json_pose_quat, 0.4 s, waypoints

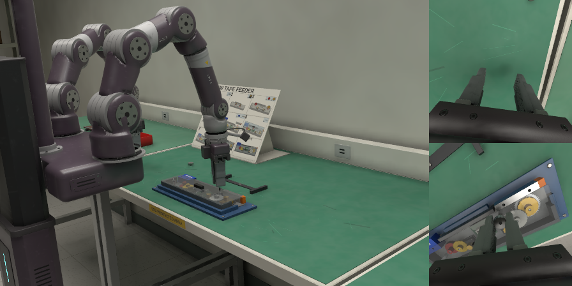R 394 -154 66, 0 0 -100, -34 -94 0, 20. L 412 402 68, 0 0 -100, 17 98 0, 50. Base. Camera -441 -1244 527, 59 77 -24, 78 -62 -6
{"right": {"position": [0.394, -0.154, 0.066], "rotation": [0.001, -0.985, 0.172, 0.003], "gripper": 0.020}, "left": {"position": [0.412, 0.402, 0.068], "rotation": [0.002, -0.088, -0.996, 0.002], "gripper": 0.050}, "base": [0.000, 0.000, 0.000]}

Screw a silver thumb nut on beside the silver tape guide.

{"right": {"position": [0.395, -0.155, 0.059], "rotation": [0.001, -0.985, 0.173, 0.003], "gripper": 0.000}}
